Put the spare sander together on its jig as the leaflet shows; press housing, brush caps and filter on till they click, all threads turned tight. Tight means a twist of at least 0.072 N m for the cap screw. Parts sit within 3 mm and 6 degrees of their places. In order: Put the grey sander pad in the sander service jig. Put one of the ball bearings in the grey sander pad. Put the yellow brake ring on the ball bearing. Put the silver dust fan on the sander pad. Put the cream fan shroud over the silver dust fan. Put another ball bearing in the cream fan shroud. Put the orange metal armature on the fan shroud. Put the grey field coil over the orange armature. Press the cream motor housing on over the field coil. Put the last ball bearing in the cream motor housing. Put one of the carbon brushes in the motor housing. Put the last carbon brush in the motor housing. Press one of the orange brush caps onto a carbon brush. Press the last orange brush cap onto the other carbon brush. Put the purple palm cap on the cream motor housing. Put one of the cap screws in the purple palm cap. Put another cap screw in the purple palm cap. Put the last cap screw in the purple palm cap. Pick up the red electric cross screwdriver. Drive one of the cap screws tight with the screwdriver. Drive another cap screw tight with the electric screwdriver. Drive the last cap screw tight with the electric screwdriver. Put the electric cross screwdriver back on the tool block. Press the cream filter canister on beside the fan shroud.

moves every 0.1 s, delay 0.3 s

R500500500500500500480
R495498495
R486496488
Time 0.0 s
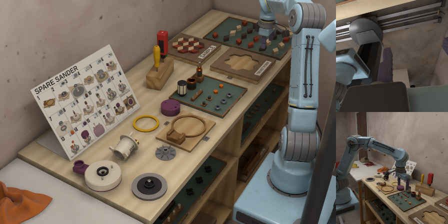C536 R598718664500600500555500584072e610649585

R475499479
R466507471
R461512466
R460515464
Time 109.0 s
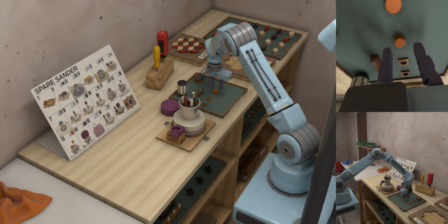C536 R549769668500600500584500445032e560674600

R501516499
R502513499
R502505499
R502500499
hold
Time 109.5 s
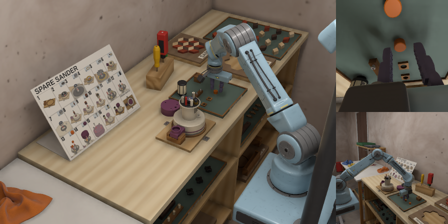C536 R549773667500600500584500445032e560676601

hold
hold
R500500500500500500468
hold
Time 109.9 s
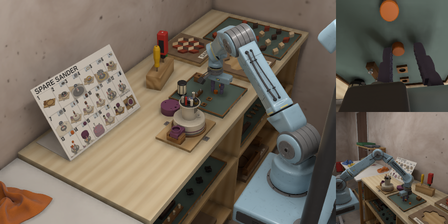C536 R550774667500600500584500445032e560676601

hold
hold
hold
hold
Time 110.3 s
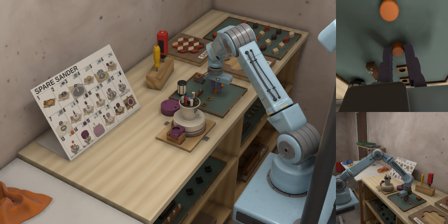C536 R550774667500600500584500445018e560676601

R499499500
R499490500
R499478498
R496465492
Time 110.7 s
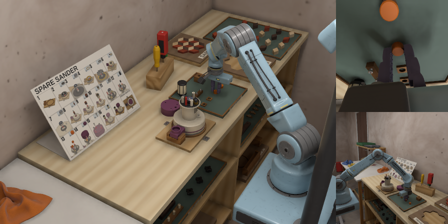C536 R549774667500600500584500445018e560676601

R491459486
R485460478
R481466471
R478472465
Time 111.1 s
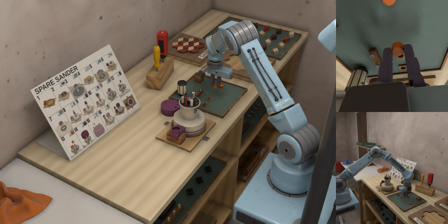C536 R547760664500600500584500445018e561668594

R475477463
R474481462
R473482460
R474483460
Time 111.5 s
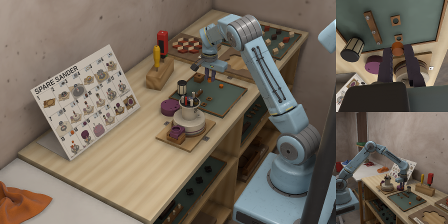C536 R538747650500600500584500445018e560659581

R474483460
R474483460
R474484460
R473486460500500500500
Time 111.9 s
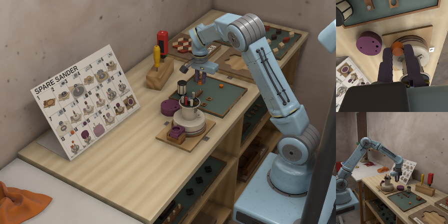C536 R526740632500600500584500445018e559652567

R474489461
R480497470
R487505480
R493505490
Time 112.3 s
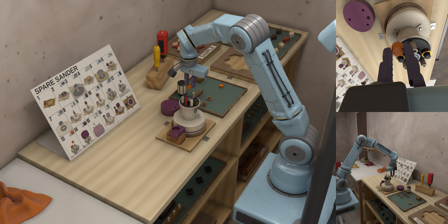C536 R515733615500600500584500445018e560648556

hold
hold
hold
R500501500
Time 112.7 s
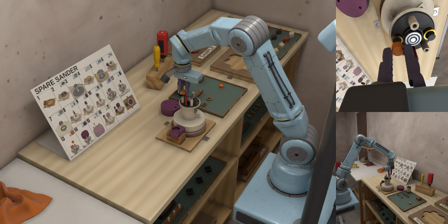C536 R511735610500600500584500445018e559648553

R500502500
R501503500
R501504500
R500504501
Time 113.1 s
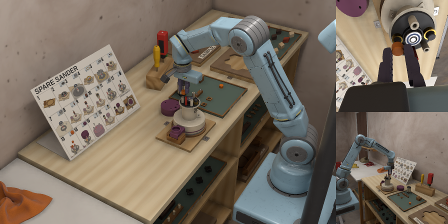C536 R511735610500600500584500445018e558648553

R500504500
R500505500
R500505500
R500505500
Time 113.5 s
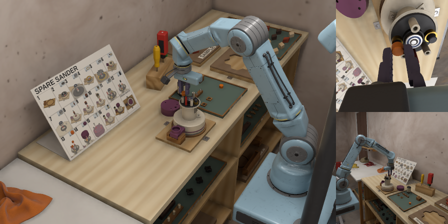C536 R511737610500600500584500445018e558648554

R500507501
R500509501
R500509501
R500505500
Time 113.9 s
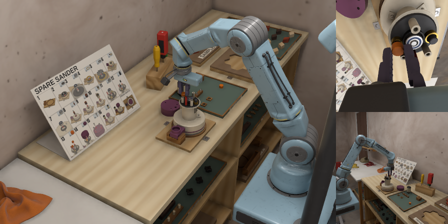C536 R511738610500600500584500445018e557648554

hold
R500504500
R500501500
R500500500
hold
